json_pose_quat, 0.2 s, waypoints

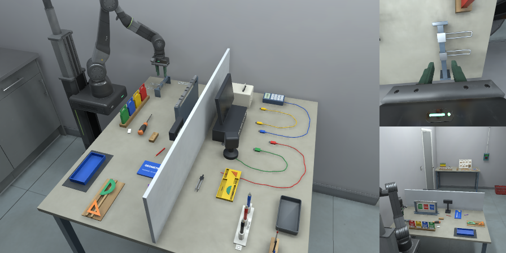R 418 200 126, 0 0 -100, -100 -2 0, 40. Base. Camera 1281 -1401 1162, -30 71 -64, 93 36 -4
{"arm": {"position": [0.418, 0.200, 0.126], "rotation": [0.002, 0.714, -0.700, 0.001], "gripper": 0.040}, "base": [0.000, 0.000, 0.000]}

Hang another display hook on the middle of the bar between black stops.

{"arm": {"position": [0.417, 0.201, 0.120], "rotation": [0.002, 0.713, -0.701, -0.001]}, "base": [0.000, 0.001, 0.000]}
